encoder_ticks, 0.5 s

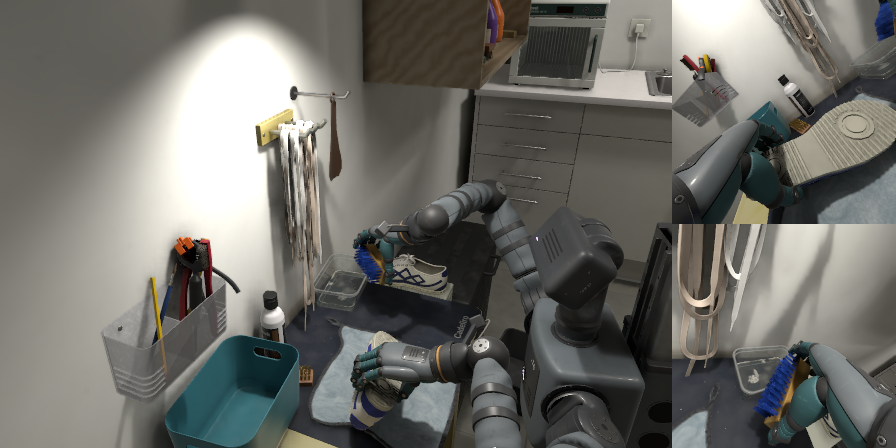R joints 146 39 -108 107 -95 104 -71, 446 -195 129, 29 -2 -96, 61 -77 20, 96, tips 3 -8 122, 21 118 117, 3 113 122, -16 111 118, -27 97 106. L joints 119 60 -77 142 68 -83 75, 393 114 73, 42 -8 -90, -89 16 -43, 59, tips 15 -8 125, 21 -81 126, 4 -84 126, -13 -85 122, -27 -80 109. Torso joints 349. Camera 317 808 766, 18 -87 -46, -98 -19 -3
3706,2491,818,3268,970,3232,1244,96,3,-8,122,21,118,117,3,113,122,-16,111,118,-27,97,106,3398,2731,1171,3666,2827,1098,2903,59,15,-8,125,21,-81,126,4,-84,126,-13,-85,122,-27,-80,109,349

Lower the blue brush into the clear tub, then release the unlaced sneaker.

3666,2412,737,3123,930,3251,1394,94,1,21,125,21,118,116,5,98,125,-15,94,121,-27,98,105,3398,2731,1170,3668,2825,1097,2905,45,17,-17,125,20,-78,125,4,-81,125,-13,-84,122,-27,-79,109,350
